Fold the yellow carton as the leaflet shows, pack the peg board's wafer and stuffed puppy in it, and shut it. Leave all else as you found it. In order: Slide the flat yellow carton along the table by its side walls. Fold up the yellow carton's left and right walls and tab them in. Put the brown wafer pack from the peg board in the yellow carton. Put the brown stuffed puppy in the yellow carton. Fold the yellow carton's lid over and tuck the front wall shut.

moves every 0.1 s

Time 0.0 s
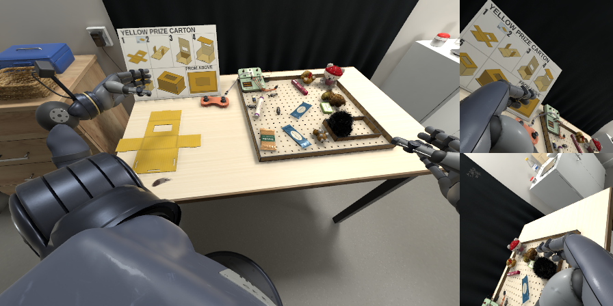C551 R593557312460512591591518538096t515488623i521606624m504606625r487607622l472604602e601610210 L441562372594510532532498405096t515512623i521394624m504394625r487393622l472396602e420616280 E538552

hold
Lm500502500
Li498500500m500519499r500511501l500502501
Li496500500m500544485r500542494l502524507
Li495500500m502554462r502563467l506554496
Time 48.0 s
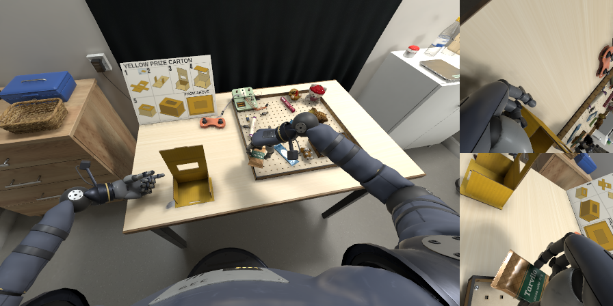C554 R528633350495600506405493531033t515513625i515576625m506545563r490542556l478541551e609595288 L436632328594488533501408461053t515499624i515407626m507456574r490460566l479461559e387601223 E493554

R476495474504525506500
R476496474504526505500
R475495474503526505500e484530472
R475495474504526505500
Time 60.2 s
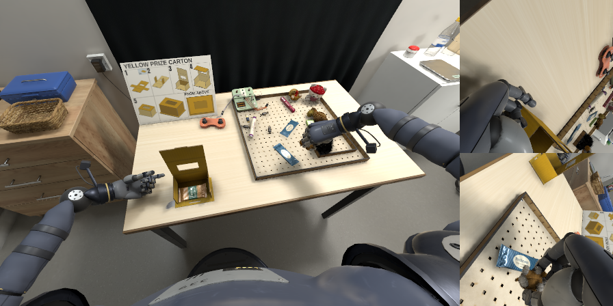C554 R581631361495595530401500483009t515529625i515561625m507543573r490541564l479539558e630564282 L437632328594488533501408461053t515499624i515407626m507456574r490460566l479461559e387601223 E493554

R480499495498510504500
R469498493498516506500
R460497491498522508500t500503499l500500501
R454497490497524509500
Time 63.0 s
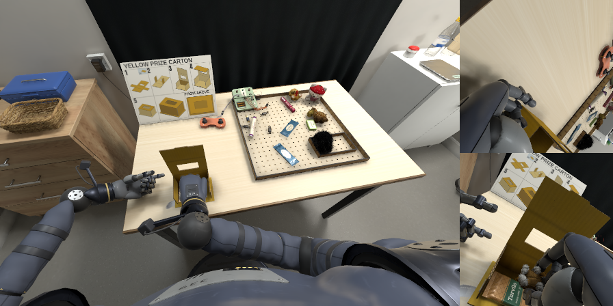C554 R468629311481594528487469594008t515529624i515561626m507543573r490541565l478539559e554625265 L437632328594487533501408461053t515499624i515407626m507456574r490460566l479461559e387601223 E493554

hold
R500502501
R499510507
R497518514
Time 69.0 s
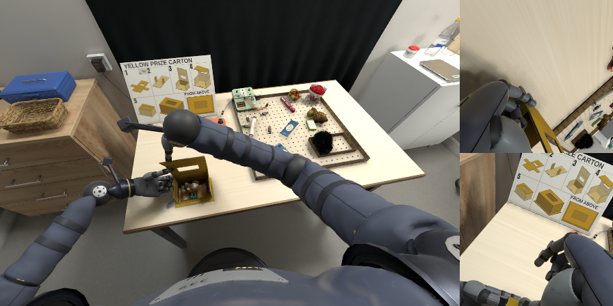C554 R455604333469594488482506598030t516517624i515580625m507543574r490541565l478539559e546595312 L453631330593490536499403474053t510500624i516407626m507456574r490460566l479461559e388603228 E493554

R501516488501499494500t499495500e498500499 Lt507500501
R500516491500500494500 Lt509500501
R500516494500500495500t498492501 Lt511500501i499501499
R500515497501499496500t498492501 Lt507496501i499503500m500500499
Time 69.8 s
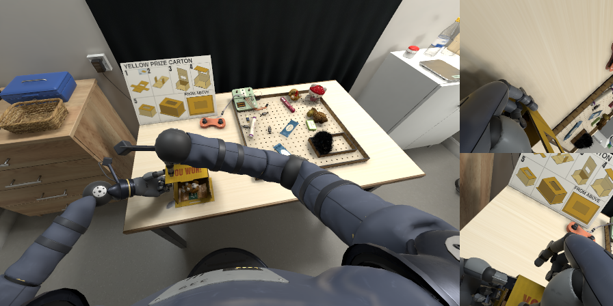C554 R456613329480598490482507598037t515510624i515580625m507543574r490541565l478539559e545596311 L452631331593489536499404473044t511495625i516414626m507456571r490460563l479461557e388603228 E493554

Lt504500500i499497500m500500497r500500497l500499498
Rt499499500 Lt504501500i500497500m500500497r500499498
R500500500t499500500 Lt504501500i500497500m500500499
Rt499501500 L500501500499500499500t503502500i499497499m500500501r500499501l500501501
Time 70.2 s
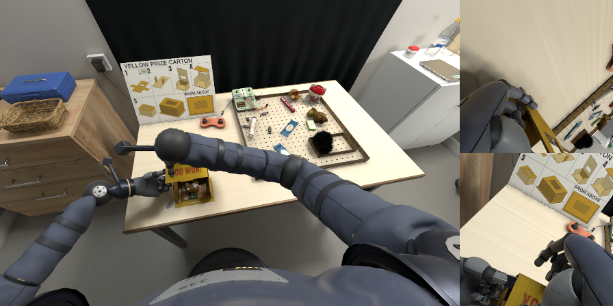C554 R456613329481598489482507598038t515509624i515580625m507543574r490541565l478539559e544596311 L452631331593489536499404474047t512496624i516412626m507456568r490459561l478460555e388603228 E493554

Rt499502500 L498502500500501495500i499497499m500501503r500500502l501501502
R500501500t499503500 L496503500502503490500t503502500r500500502
R500502499501500500500 L494504500503504485500m500500502r500500502l500500502
R500502498502500500500t500503500 L493504500504504482500m500500502
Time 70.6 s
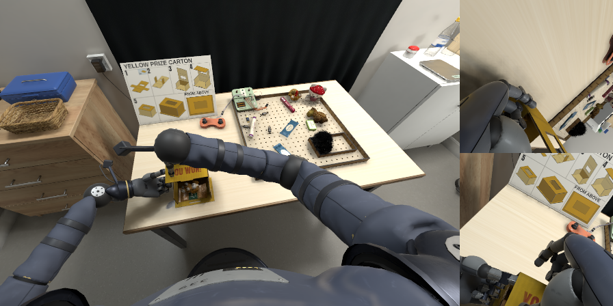C554 R456613328481598490482507598036t514511624i515580625m507543574r490541565l478539559e544596311 L451632330592476532485405472050t513498624i515409625m507457571r490459563l479461557e392607228 E493554

R500504495503500500500t500503500 L494505500504503483500i500499500r500500501
R501506492503500500500 L495505500503502486500r500501501
R502508489505500500500t501503500 L497503500502502490500t501501500i500498500m500500502r499500502l500500502
R502510486506500500500 L499501500502501495500t500501500
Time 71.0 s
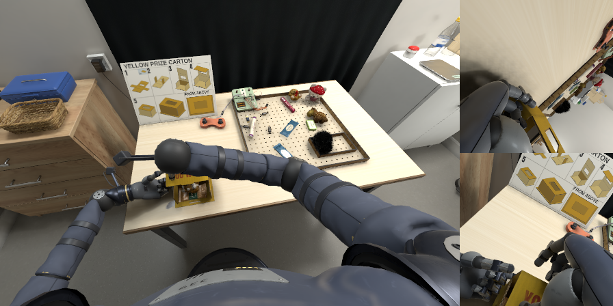C554 R456615325482598495482502598034t514513624i515580625m507543574r490541565l478539559e545597310 L449633330585456527465412468051t515498624i515408625m507457573r490460565l478461558e400613230 E493554

R502514484507500500500 L500500500501500498500r500500502
R502516484508500500500
R502518485510501501500e505508494
R502519486512501501500
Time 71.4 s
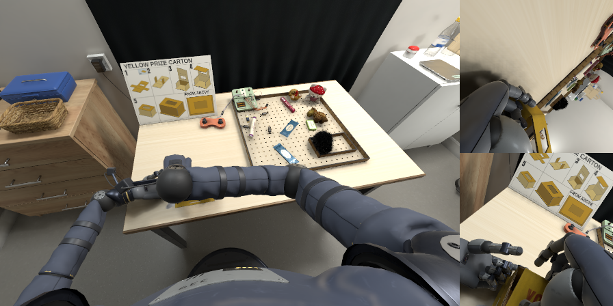C554 R457622318481598506482490598033t514514624i515580625m507543574r490541565l478539559e547601307 L448633330585454527463413467052t515499624i515407625m507457574r490460566l478461560e400613230 E493554

R502519488515500501500t502501500
R501519489517500502500
R501519490518501503500t501500500
R500518492518501502500
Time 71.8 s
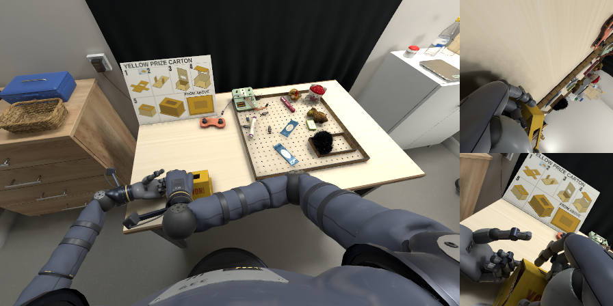C554 R458629314479593529483467593033t515514624i515580625m507543574r490541565l478539559e548605303 L448633330585454527463413467052t515499624i515407625m507457574r490460566l478461560e400613230 E493554

R500516494516500502500e498504495
R500514496514500502500
R500512498513501502500t501501501e500508490
R500510498513501502500e502514484
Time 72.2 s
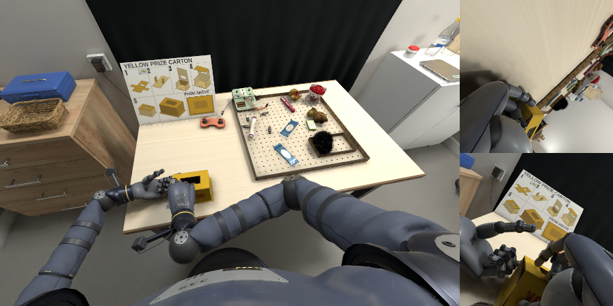C554 R458634313477585547484449585035t515513624i515580625m507543574r490541565l478539559e547607300 L448633330585454527463413467052t515499624i516406625m507457574r490460566l478461560e400613230 E493554

R500509497513500502500e504515482 Li499501500
R500509497512500502500e505514482
R501508498510500502500e504511485
R500507499508500502500e503508489 Li498501500
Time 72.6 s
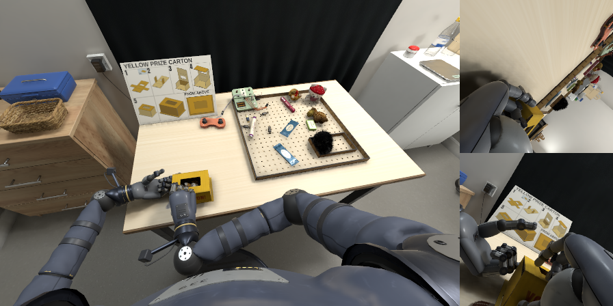C554 R458638312475574562486433573035t515513625i515580625m507543574r490541565l478539559e549613293 L448633330585454527463413467052t515499624i516407625m507457574r490460566l478461560e400613230 E493554

R500505500t500502499e502506491
R500504501e503504493
R500502504e502502497
R499501506
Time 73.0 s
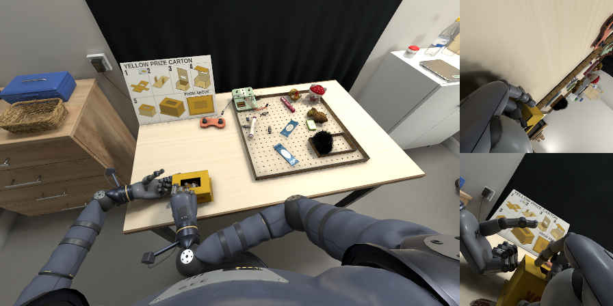C554 R458640312474571565487431571035t515512624i515580625m507543574r490541565l478539559e550615290 L448633330585454527463413467052t515499624i515407625m507457574r490460566l478461560e400613230 E493554

R499500507t500503500
R499500506t500504500
R499500504
R500501503t500505500
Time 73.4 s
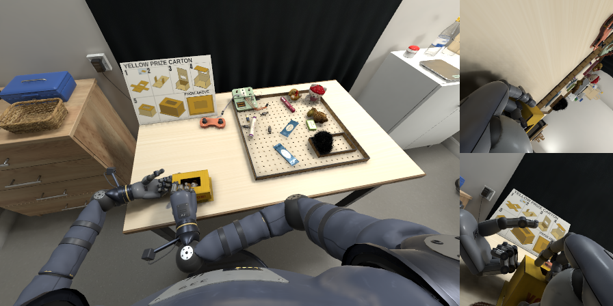C554 R458640314474572565487431571036t515511624i515580625m507543574r490541565l478539559e550615290 L448633330585454527463413467052t515499624i515407625m507457574r490460566l478461560e400613230 E493554

R500503503
R500504502t500506500
R500505502 L501501499
R500506502t500506500
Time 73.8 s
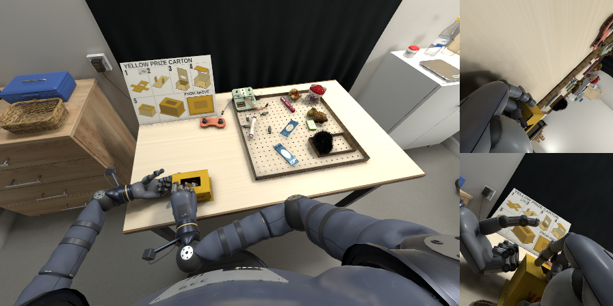C554 R458641314474572565487431571035t515513624i515581625m507543574r490541565l478539559e550615290 L448633330585454527464413467052t515499624i515406625m507457574r490460566l478461560e400613230 E493554

R500506502
R500507503
Ri500497500
Ri500498500
Rt501505500i501494500m500499499 Li497501500
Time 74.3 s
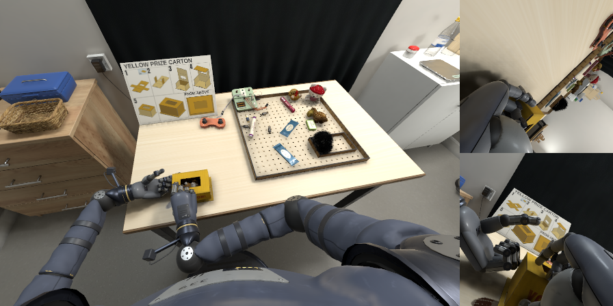C554 R457641314473571565487431571034t515514624i515583625m507544574r490541565l478539559e550615290 L448633330585454527464413466052t515499624i516406625m507457574r490460566l478461560e400613230 E493554

Rt501507500i501492500m500500497r500500497l500500498
Rt500505500i500494500m500500498r500500498
R501504503t500501500i500498500m500500501r499500500l501500500 L501501500
R501503502t500498500i500501500r500500502l500500502 L500501501i497502500
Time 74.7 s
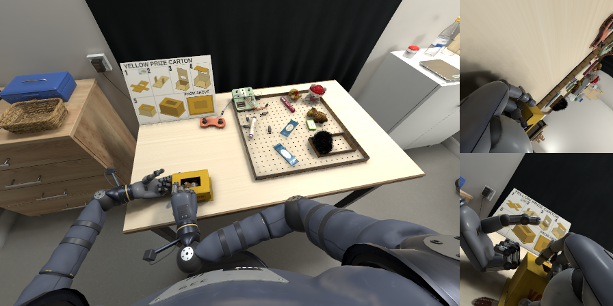C554 R458641314473571565487431571034t515515624i515583625m507544572r490541564l479539558e550615290 L448633331585454527464413466053t515499624i515406626m507457574r490460566l478461560e400613230 E493554

R501501500t500497500i500502500 L500501502
R502498498t500496500i500503500 L499500502
R504488494t500495500i500504500 L491500501
R507478491t500487500i500511500m500500501e506501498 L482499500i501500500
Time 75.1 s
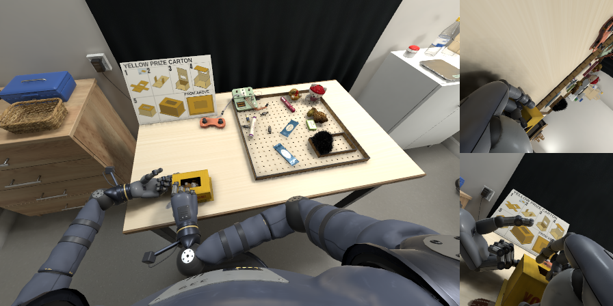C554 R459638312474571565487431571042t515510624i515588625m507544573r490541565l478539559e551615289 L446633331585454527463413467052t515499624i513408626m507457574r490460566l478461560e400613231 E493554

R515473496496500499500t500482500i500514500e517502497 L477496498i502499500
R524474505491499498500t500481499i500515499r500500501l501500500 L475493497i502499500
R533475515487499498500i500509498 L473487494
R538475522485499497500 L471482492
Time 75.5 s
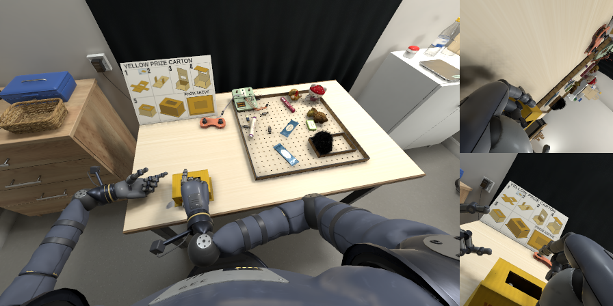C554 R470627315475581553484443580070t515489623i515603625m507544574r490541566l479539559e561615291 L434629329585454527463413467052t515499624i515407626m507457574r490460566l478461560e396610230 E493554

R540475523484498497500e539483519 L470480491
R538476521485498498500e537480519 L471481490
R530481517488499498500e528483513 L476485492
R520487512492499498500 L483489495
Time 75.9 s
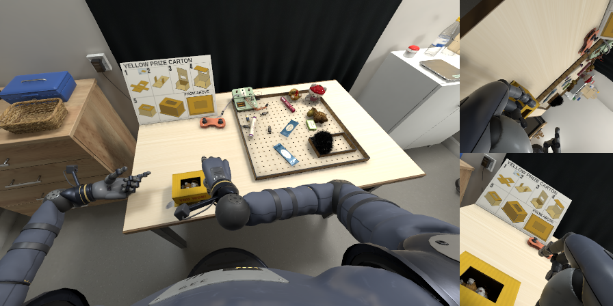C554 R485618322477591535480461590070t515488623i515601625m507544574r490541566l479539559e577607298 L423621325585454527464413467052t515499624i515407626m507457574r490460566l478461560e389604226 E493554

R510494506496500499500 L491494497
R503498502 L496498499
hold
R500500500500500500500
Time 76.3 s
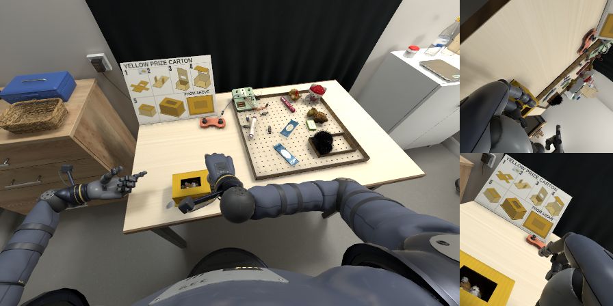C554 R487617323477592533480463591070t515488623i515601625m507544574r490541566l479539559e579605299 L421620325585454527463413467052t515499624i515407626m507457574r490460566l478461560e389603226 E493554

hold
R500500500
hold
hold
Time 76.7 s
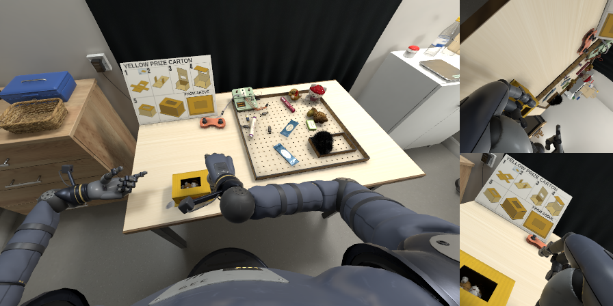C554 R487618323477592533480463591070t515488623i515601625m507544574r490541566l479539559e579605299 L421620325585454527463413467052t515499624i515407626m507457574r490460566l478461560e389603226 E493554

hold
hold
hold
hold
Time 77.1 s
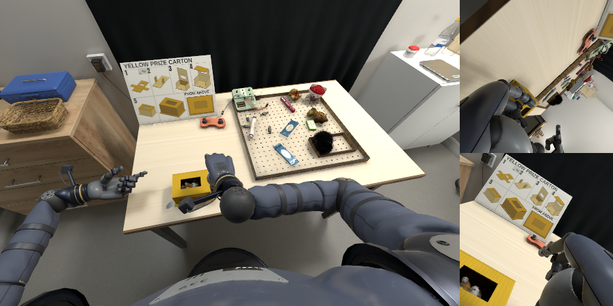C554 R487618323478592533480463591070t515488623i515601625m507544574r490541566l479539559e579606299 L421620325585454527463413467052t515499624i515407626m507457574r490460566l478461560e389603226 E493554

done
